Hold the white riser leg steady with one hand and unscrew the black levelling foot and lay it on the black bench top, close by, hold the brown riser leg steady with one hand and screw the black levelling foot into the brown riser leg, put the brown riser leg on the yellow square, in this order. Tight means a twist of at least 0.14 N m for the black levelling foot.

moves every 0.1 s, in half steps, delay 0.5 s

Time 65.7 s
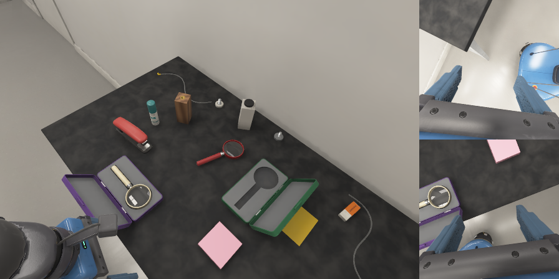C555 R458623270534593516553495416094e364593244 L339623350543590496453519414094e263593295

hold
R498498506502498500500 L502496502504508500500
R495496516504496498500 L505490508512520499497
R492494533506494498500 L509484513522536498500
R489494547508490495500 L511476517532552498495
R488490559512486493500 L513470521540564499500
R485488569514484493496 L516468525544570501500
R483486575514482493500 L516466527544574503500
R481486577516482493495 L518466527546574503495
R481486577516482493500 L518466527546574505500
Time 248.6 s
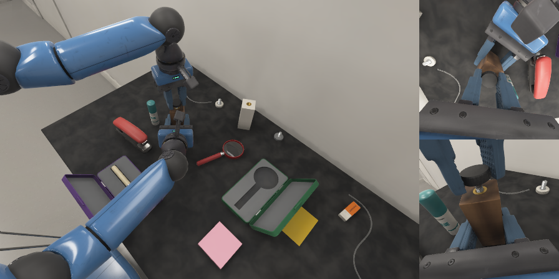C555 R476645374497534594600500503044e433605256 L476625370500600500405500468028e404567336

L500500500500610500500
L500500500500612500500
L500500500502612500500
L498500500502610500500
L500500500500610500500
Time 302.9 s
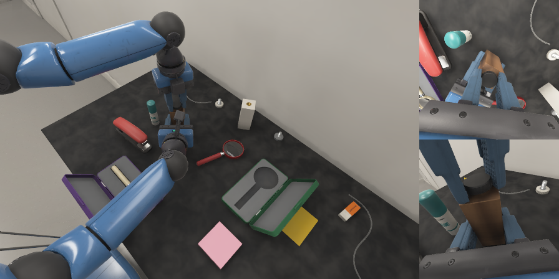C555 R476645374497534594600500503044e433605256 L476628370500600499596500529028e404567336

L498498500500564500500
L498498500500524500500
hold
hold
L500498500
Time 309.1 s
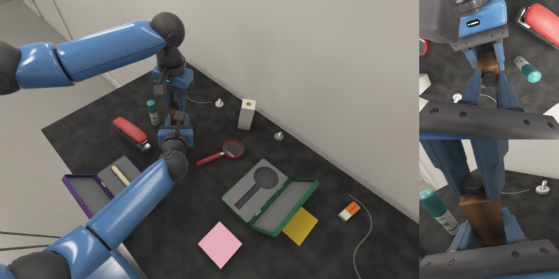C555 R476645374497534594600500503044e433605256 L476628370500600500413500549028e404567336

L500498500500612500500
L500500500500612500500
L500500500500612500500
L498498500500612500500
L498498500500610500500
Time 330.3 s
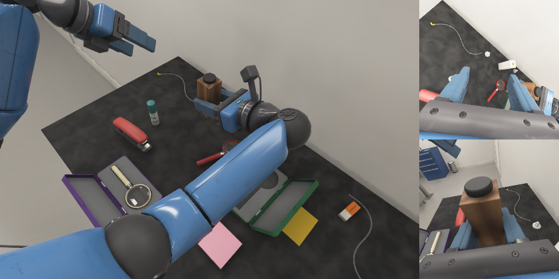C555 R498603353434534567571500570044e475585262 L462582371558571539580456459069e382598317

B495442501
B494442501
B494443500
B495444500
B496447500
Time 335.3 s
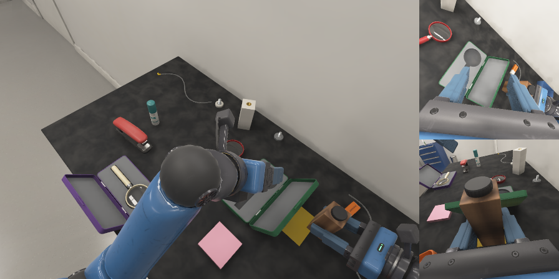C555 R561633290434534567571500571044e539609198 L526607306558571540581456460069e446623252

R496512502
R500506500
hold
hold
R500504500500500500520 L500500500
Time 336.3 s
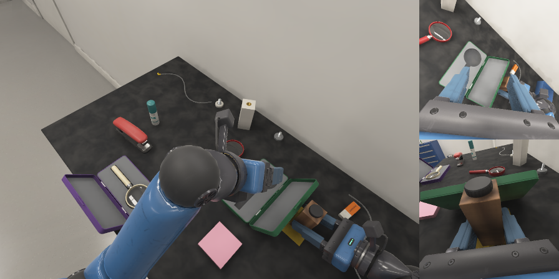C555 R556645295435534568572500570044e538608201 L526607306558571540581456460069e446623252

hold
R507494491
R517488483
R530480470
R539472457500500500506
R545460451
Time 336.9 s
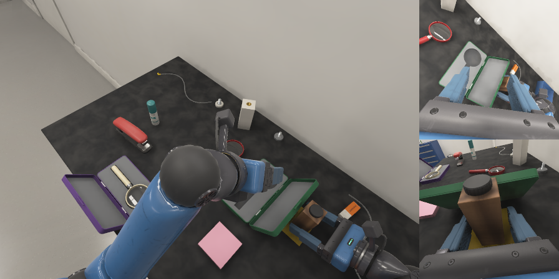C555 R556645295435534568572500570064e538608201 L526607306558571540581456460069e446623252

R543448453500500500517
R534438464
R524434472500500500521
R517442481
R511460487
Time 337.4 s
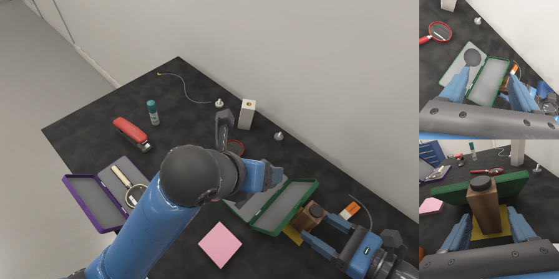C555 R562641289435534568572500569064e540609198 L526607306558571540581456460069e446623252

R506478494
R502492498
hold
hold
hold
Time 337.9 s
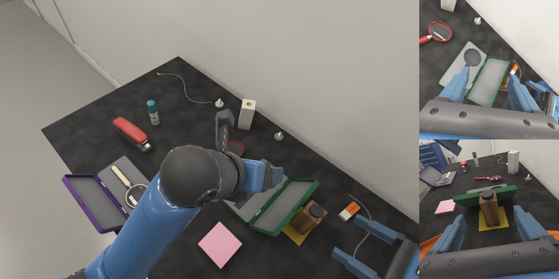C555 R571626279435534568572500569085e544609193 L526607306558571540581456460069e446623252

hold
hold
hold
hold
hold
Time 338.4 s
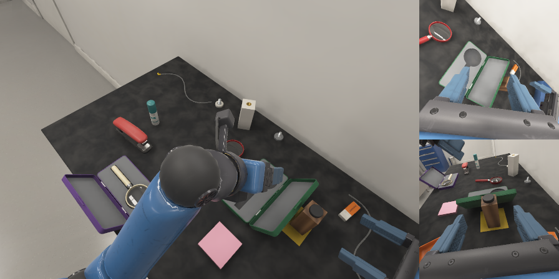C555 R572623279435534568572500569085e544609193 L526607306558571540581456460069e446623252

hold
hold
hold
hold
hold
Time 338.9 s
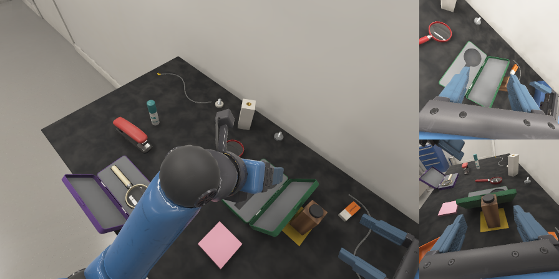C555 R572623279435534568572500569085e544609193 L526607306558571540581456460069e446623252

done
